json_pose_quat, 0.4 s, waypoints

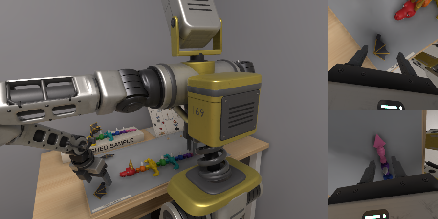R 278 -170 45, 0 1 -100, -99 12 0, 43. L 253 299 74, 27 -29 -92, -73 -68 0, 78. Base. Camera -405 377 516, 83 -48 -27, -51 -86 -4
{"right": {"position": [0.278, -0.170, 0.045], "rotation": [0.006, -0.665, 0.747, 0.004], "gripper": 0.043}, "left": {"position": [0.253, 0.299, 0.074], "rotation": [0.081, 0.897, -0.393, 0.188], "gripper": 0.078}, "base": [0.000, 0.000, 0.000]}

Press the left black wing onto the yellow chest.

{"right": {"position": [0.278, -0.170, 0.051], "rotation": [-0.001, -0.668, 0.744, 0.002]}, "left": {"position": [0.253, 0.299, 0.073]}}
